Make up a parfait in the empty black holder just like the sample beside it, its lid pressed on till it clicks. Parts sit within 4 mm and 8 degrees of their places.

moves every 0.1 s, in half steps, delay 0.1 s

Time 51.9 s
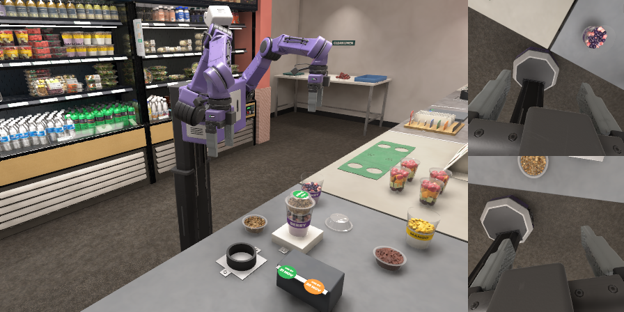C520 R485582475500600500455500411094e481501555 L574566548500600500455500411094e539512625

hold
Re486494497
Re467486492
Re447478488
Re447480488
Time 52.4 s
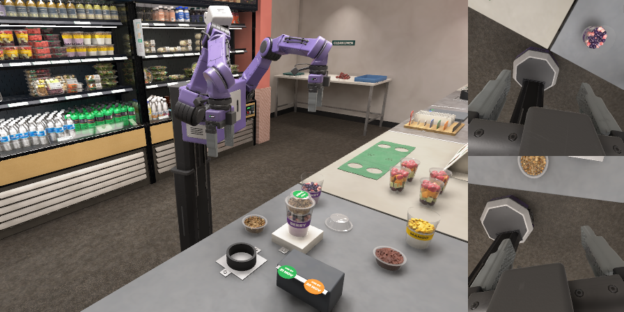C520 R485582475500600500455500411094e479500554 L575566548500600500455500411094e539513625

hold
hold
hold
hold
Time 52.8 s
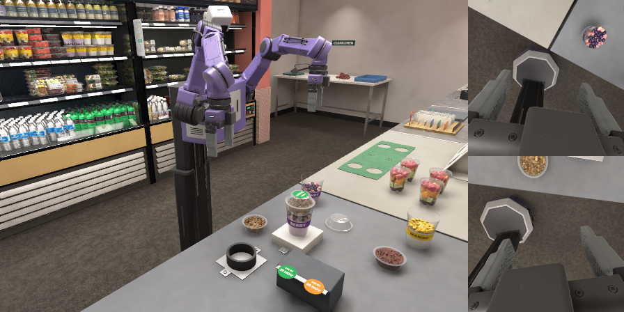C520 R485582475500600500455500411094e472497553 L574566548500600500455500411094e539513625

B500500499
B500500494
B500500485
B500500475
